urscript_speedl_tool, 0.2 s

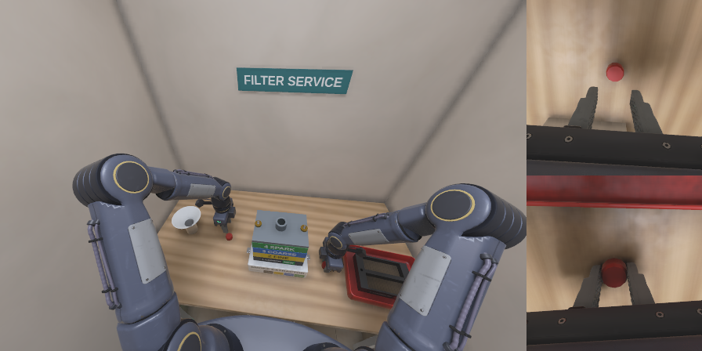R 257 744 308, 0 100 0, -12 0 -99, 30. L -156 657 437, 0 100 -1, 12 1 99, 39. Base. Camera 1539, 0 65 76, 100 0 0

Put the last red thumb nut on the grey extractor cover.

speedl(in_tool([0.000, 0.000, 0.000, 0.00, 0.00, 0.00]), a=5) # right
rq_move(210) # right
speedl(in_tool([0.013, 0.005, 0.119, 0.00, 0.00, 0.00]), a=5) # left
rq_move(164) # left
set_base([0.000, 0.000, 0.00])
